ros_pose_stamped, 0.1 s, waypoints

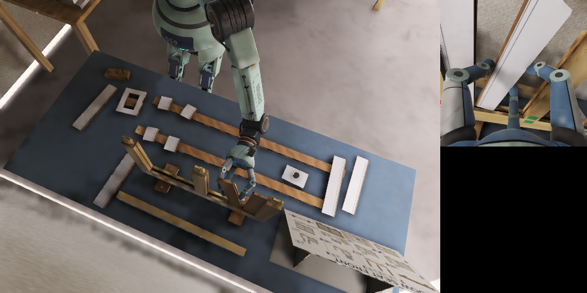R 591 429 197, 100 0 -3, -1 -98 -21, 54, tips 0 -45 147, 27 15 146, -26 15 148. Base. Camera 793 458 1026, -36 -12 -92, -38 92 3
pose: {position: {x: 0.5912, y: 0.4288, z: 0.1967}, orientation: {x: -0.715, y: 0.078, z: -0.691, w: 0.074}}
gripper: {position: 0.0545}
thumb: {thumb_x: 0.0000, thumb_y: -0.0450, thumb_z: 0.1472}
index: {index_x: 0.0266, index_y: 0.0153, index_z: 0.1457}
middle: {middle_x: -0.0258, middle_y: 0.0153, middle_z: 0.1475}
base: {forward: 0.0000, left: 0.0000, turn_left: 0.000}

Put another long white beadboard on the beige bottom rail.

pose: {position: {x: 0.5912, y: 0.4311, z: 0.1942}, orientation: {x: -0.714, y: 0.078, z: -0.692, w: 0.074}}
gripper: {position: 0.0402}
thumb: {thumb_x: 0.0000, thumb_y: -0.0357, thumb_z: 0.1459}
index: {index_x: 0.0263, index_y: 0.0097, index_z: 0.1448}
middle: {middle_x: -0.0245, middle_y: 0.0085, middle_z: 0.1464}
base: {forward: -0.0002, left: 0.0000, turn_left: 0.000}
